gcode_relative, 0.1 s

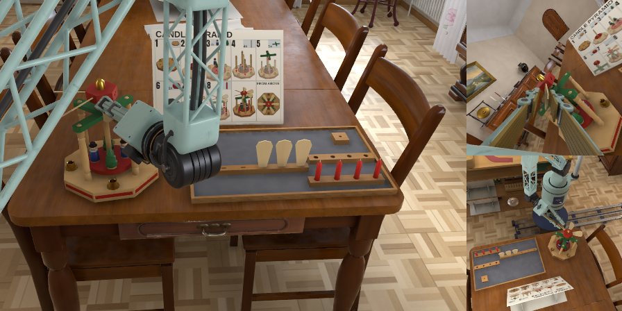R 606 -189 1007, 84 51 -17, 19 -58 -80, 28. Base. Camera -358 -345 1544, 82 -11 -57, -11 -99 4

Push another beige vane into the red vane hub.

G91 G1 X-8.1 Y-4.0 Z1.0
